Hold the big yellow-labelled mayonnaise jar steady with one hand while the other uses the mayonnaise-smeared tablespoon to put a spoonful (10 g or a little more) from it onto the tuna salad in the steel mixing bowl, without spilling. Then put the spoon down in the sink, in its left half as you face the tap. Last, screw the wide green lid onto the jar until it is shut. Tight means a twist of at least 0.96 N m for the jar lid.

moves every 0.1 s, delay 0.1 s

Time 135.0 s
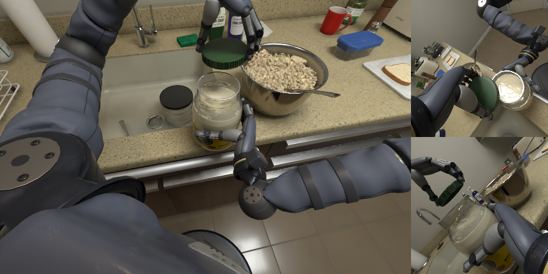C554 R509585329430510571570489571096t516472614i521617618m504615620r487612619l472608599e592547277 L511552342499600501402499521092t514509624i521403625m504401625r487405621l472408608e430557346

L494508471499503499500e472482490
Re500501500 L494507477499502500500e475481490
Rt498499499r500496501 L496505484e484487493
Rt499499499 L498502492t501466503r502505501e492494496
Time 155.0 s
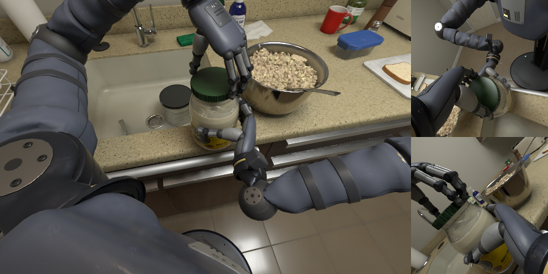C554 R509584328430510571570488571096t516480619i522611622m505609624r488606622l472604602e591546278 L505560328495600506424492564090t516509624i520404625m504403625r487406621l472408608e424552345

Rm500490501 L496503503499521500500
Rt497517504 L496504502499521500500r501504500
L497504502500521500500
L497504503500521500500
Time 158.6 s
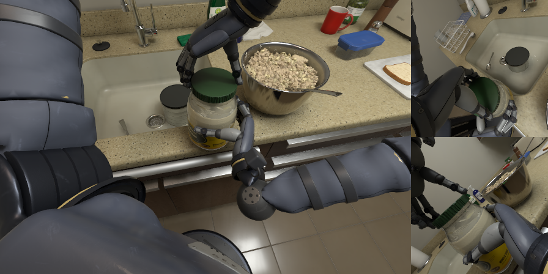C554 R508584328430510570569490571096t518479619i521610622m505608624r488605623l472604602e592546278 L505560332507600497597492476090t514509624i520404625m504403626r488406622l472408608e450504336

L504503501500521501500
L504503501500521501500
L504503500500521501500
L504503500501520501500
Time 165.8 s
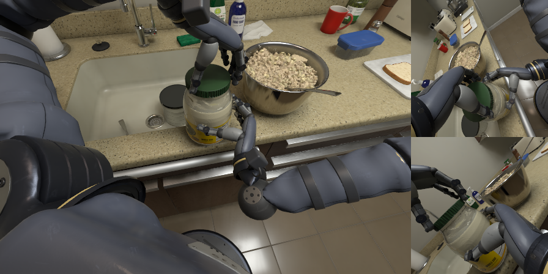C554 R509584329430510571570489570096t517484621i521606624m504605625r488602622l472598605e591546278 L506561329493600498409493460084t517507625i521410626m505406625r488404622l472410609e411534335

Ri500494502 Lt498486502i500504500m499504500r500502500
Rt498502501 Lt498483502i500506500
Rt498501500l500500501 Lt498486502i500503500
Lt497491501i500499500m500502500
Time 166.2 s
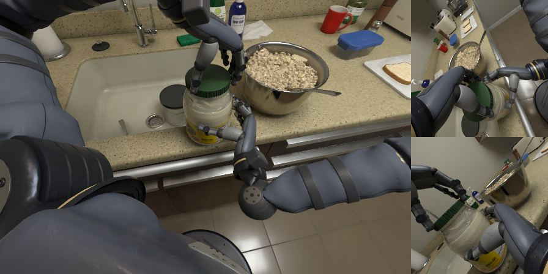C554 R509584329430510571570489570096t517485621i521606624m504605625r488601622l472598605e591546278 L506561329493600498409493460080t517505625i521414626m504406625r488404621l472410609e411534335

Ri500495502 Lt497494501i500497500
Rt499500500 Lt496496501i500496500m500501500
Rt499501501 Lt496497501i500497500
Rt499504501i500493502m500498500r500499500 Lt496497500i500497499
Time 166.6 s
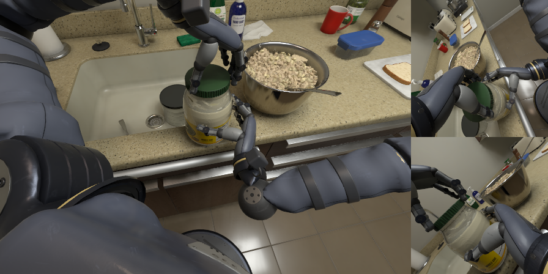C554 R509584329430510571570489571096t516484621i521606624m504605625r488601622l473598606e591546278 L506561329493600498409493460082t518506625i521412626m504406625r488405621l472410609e411534335

Rt499506502i500492503m500497501 Lt498494501i500499500
Rt499505501i500493502 Lt498489502i500502500m500502500r500501500
Rt499504501m500498501
Rt499503501 Lt498491501i500502500m500501500
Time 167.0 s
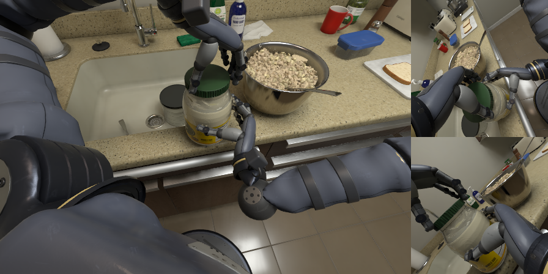C554 R509584329430510571570489571096t516484621i521606624m504605625r488601621l473598606e591546278 L506561329493600498409493460083t517507625i521410626m504407625r488406622l472410609e411534335

Rt499502500i500495502 Lt497494501i500499500
Rt499501500m500499500 Lt497495501i500498500
Rt499501500 Lt497496501i500497500m500499500
Rt499502501 Lt497496501
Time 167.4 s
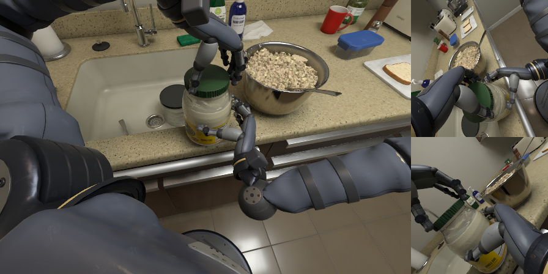C554 R509584328430510571570489571096t516484621i521605624m504604626r488600621l473598606e592546278 L506561329493600498409493460083t518508624i521411626m504407625r488406622l472410609e411534335

Rt499504501i500494502m500498500r500499500
Lt497493500i500495500m500497500r499497500l500493497
Rt499503501m500499500 Lt496492500
Ri500495501 Lt496491499
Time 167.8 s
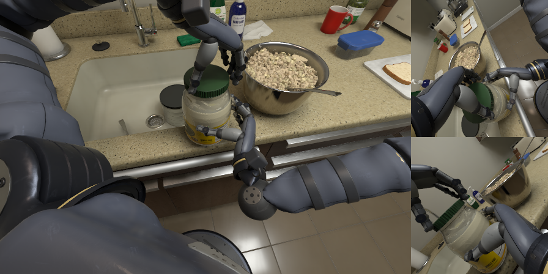C554 R508584328430510571570489571096t516484621i521605624m504604625r488600621l473598606e591546278 L506561329493600498409493460086t518509624i521408626m504406625r488406622l472409609e411534335

Lt495490500r500499500
Rt498502500 Lt495489500
Rt498501500i500496501
Lt494490500
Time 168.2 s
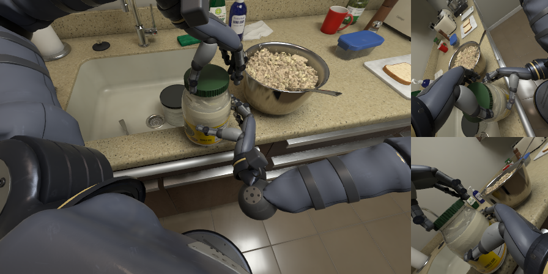C554 R509584329430510571570489571096t518483621i521604625m504604625r488600621l473598606e592546278 L506561329493600498409493460086t518505623i521405626m504404625r487403622l473405607e411534335

L502501503
Lt493491501
Lt492491501
hold
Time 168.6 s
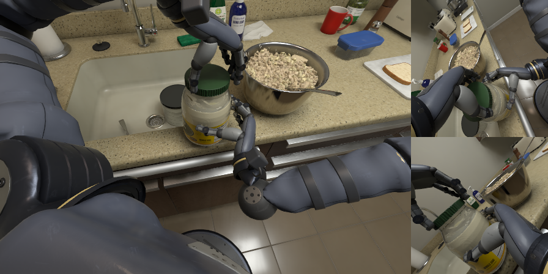C554 R509584329430510571570489571096t518482620i520603625m504603625r488600621l473598606e592546278 L506561329493600498409492460084t518504624i521405626m504404625r487403622l473405607e412534336

Lt492489501
Lt493487501
Lt493486501
Rt497502500i500499500 Lt493485501
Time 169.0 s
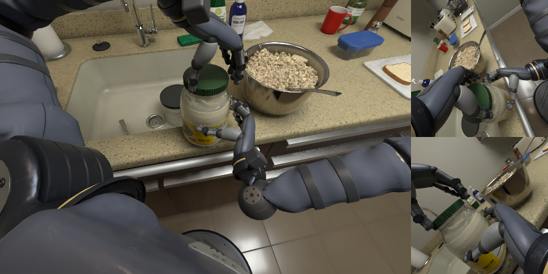C554 R508584329430510570569489571096t518482620i521602625m504603625r488600621l473598606e592546278 L506561329493600498409492460087t515506623i521405626m504404625r487403622l473404607e412534336

hold
Lt494484501
Rt497504502i500498501
Rt497508503i500496501m500499500r500499500 Lt495483502
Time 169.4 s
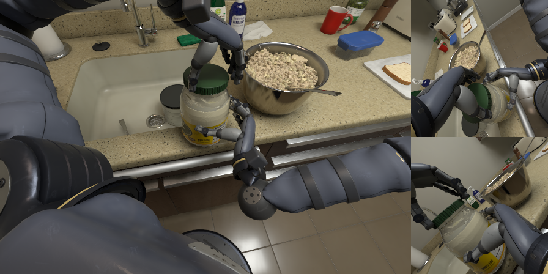C554 R508584329430510570569489571096t518481620i520602625m504603625r488600621l473598606e592546278 L506560329492600498409492460086t514505623i521405626m504404625r487403622l473404607e412534336

Rt497509503
Rt497507502
Rm500499500l500499501 Lt496485501
Rt497503500 Lt497486501
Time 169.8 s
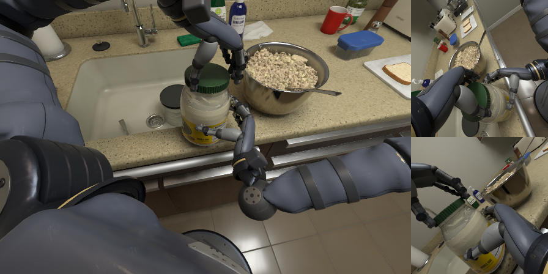C554 R508584328429510570569489571096t519485622i520604624m504603625r488599621l473598606e592546278 L506560329492600498409492460083t513502624i521405626m504404625r487402621l473404607e412534336

Rt497502500 Lr500501500
Ri501495501
Rt497502501 L501501502500500500500t498486501r501502500
hold
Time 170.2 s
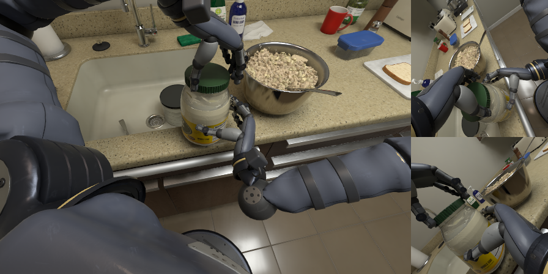C554 R508584328430510570569489571096t518484621i520604625m504602625r488599621l473596607e592546278 L506560329493600498409492460082t513502624i521405626m504404625r487402621l473404607e412534336

Lt498487501
Lt499488501
Lr500503501
Rt497502501i501497501m500501500r499501500l499502499 Lt499496502i500492499m500493500r500498501l499494497
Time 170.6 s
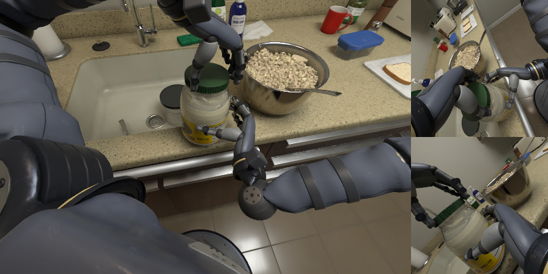C554 R508584328430510570569489571096t518484621i520604624m504602625r488599621l473595607e592546278 L506560329492600498409491459082t514501625i521405626m504404625r488402621l473404607e412533336

Rt497493497i501508496m500511495r499512496l498512493 L502502502t499506499i500484495m500485497r500488498l499486492
Rt500485491i500522487m500522488r500522491l497525483 L502503503500501498500t499515495i500480491m500477492r500477492l499481487
Rt504481486i500524484m500523486r500525487l497527479 Lt501527486i500477486m500479489r500472485l498477481
Rt499487489i500516489 Lt498529476i500484489m500481487r500481487
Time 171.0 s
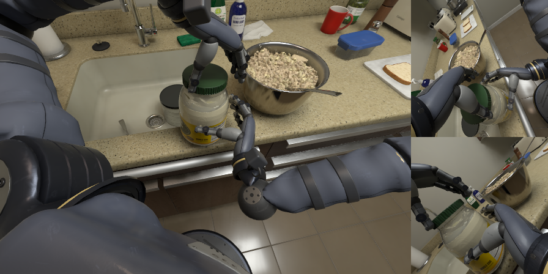C554 R508584328430510570569489571096t516477619i521611621m504612621r487610618l472605602e591546278 L506561329493600498409492460096t515510623i521391622m504390622r488391620l472392600e411534335

Rt495494493i500509493m500510493r500509493 Lt499523476i500486490m500487490
Rt497498497m500505496r500507495l499504495 Lt499509490i500493494r500495495l499496495
L500500499t503502498m500497497l499498497
Rt501499499i500501499 Lt504501501
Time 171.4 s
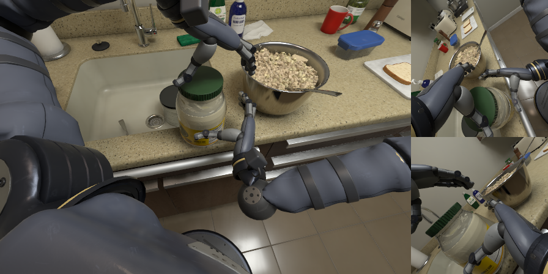C554 R508584328430510570569489571096t514464607i521629608m504630609r487628607l469624585e591546278 L506561329494600498409493460096t511536605i521371608m504370609r488372606l470377586e411534335

R499500499r500501499 L499500500r500499499
L498500500
L497501500
R500500499 L496501500
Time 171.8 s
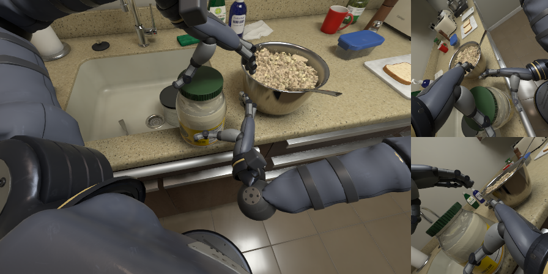C554 R508584328430510570569489571096t515464606i521630607m504630608r487631605l469625583e591546278 L506561329494600498409493460096t515537606i521370607m504370608r488369604l470377586e411534335

L496501500
R499500499 L496501500
L497501500
R500500499 L497500500
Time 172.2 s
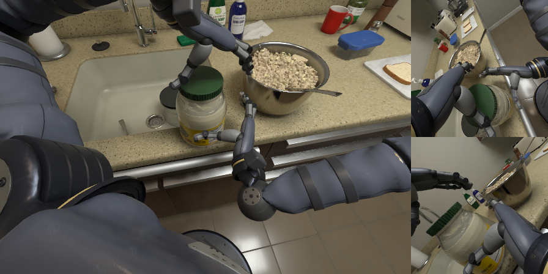C554 R508584328430510570569489571096t515464606i521630607m504630608r487631605l469625583e591546278 L504562329494600498409493460096t515537606i521370607m504369608r488369604l470377586e409535334

R500500499 L497500500
L497500500
L497501499
hold
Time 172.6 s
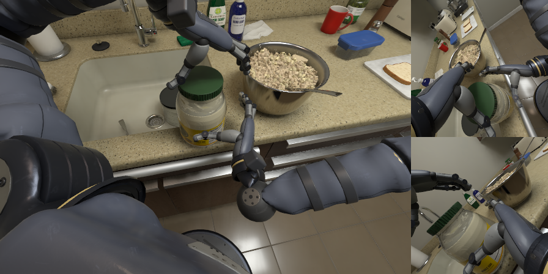C554 R508584328430510570569489571096t515464606i521630607m504630608r487631605l469625583e591546278 L503562329494600498408493460096t515537606i521370607m504369608r488369604l470377586e408536333

hold
hold
hold
hold
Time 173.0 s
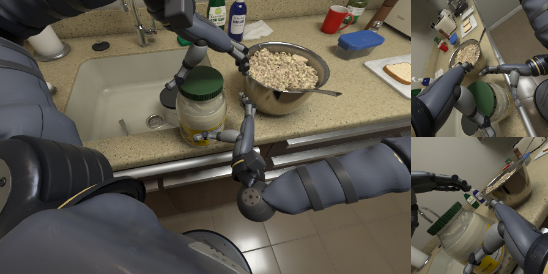C554 R508584328430510570569489571096t515464606i521630607m504630608r487631605l469625583e591546278 L503562329494600498408493460096t515537606i521370607m504369608r488369604l470377586e407536333

hold
L499499500
hold
hold
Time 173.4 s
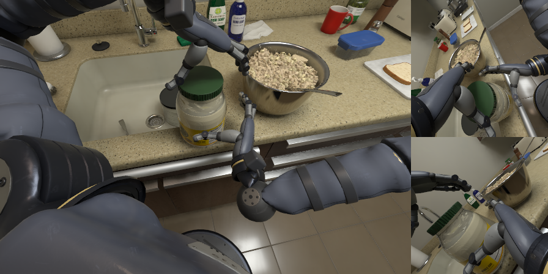C554 R508584328430510570569489571096t515464606i521630607m504630608r487631605l469625583e591546278 L502562329494600498408493460096t515537606i521370607m504369608r488369604l470377586e407536333

L500500499
hold
hold
hold
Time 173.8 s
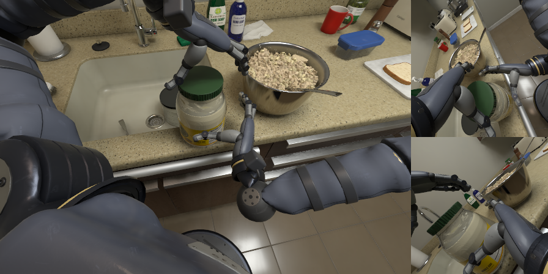C554 R508584328430510570569489571096t515464606i521630607m504630608r487631605l469625583e591546278 L502562329494600498409493460096t515537606i521370607m504369608r488369604l470377586e407536332

hold
hold
hold
hold
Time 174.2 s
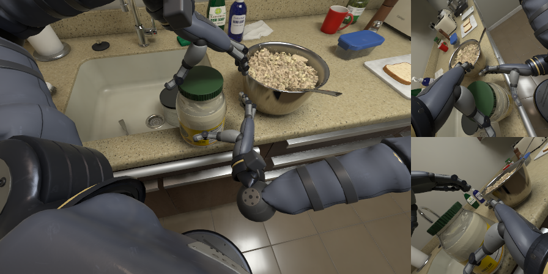C554 R508584328430510570569489571096t515464606i521630607m504630608r487631605l469625583e591546278 L502562329494600498409493460096t515537606i521370607m504369608r488369604l470377586e407536332

hold
hold
hold
R499500500 L499500501501495500500
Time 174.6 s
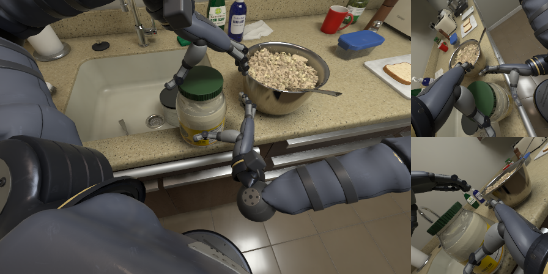C554 R508584328430510570569489571096t515464606i521630607m504630608r487631605l469625583e591546278 L502562329494600498409493460096t515537606i521370607m504369608r488369604l470377586e407536333

R497500501 L498500503501490500500
R494500502e497505502 L497501504501486500500
R493499503e499509501 L495502505501484499500
R492500503e499512502 L495501506501482499500
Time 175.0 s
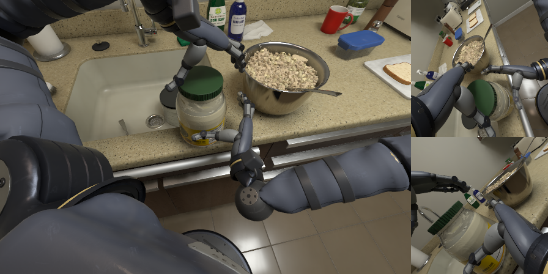C554 R506584328430510570569489571096t515464606i521630607m504630608r487631605l469625583e590547278 L501562330494600498414494449096t515537606i521370607m504369608r488369604l470377586e407536333

R492500503e497512501 L495501506501482499500t500496504i500504504m500504504r500504504l502505505
R491500503e498513501 L496501505501482500500t500488509i500512510m500512510r500512510l502511511
R492500504e497512501 L497501504501482500500t500488509i500513510m500512510l502511510
R493500503e498510501 L498500502501482499500t500490507i500513509m500513509r500512509
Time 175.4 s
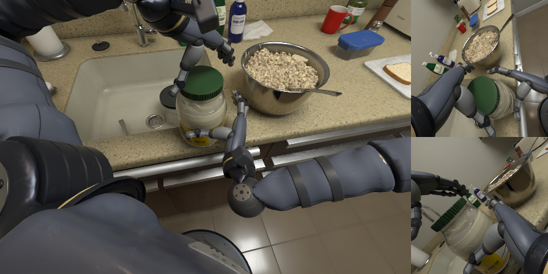C554 R503584330430510570569489571096t515464606i521630607m504630608r487631605l469625583e590552279 L499563333496600498431496428096t515533610i521374611m504373612r488373608l472383592e408535333

R495500502t500504503i500495504m500496503r500495504l502496505e500512499 L499500501501482499500t500494504i500506504m500506504r500505504
R496499502t500505505i500494505m500495505r500494505e502512498 L499500501501482500500t500496503i500504503m500504503r500505503
R498500501t500504504e502510498 L500500500501482500500t500497502i500501500m500500501
Rt500501500i500499500m500501499r500496504l501497503 L500501499501482500500i500506502m500504501r500502501
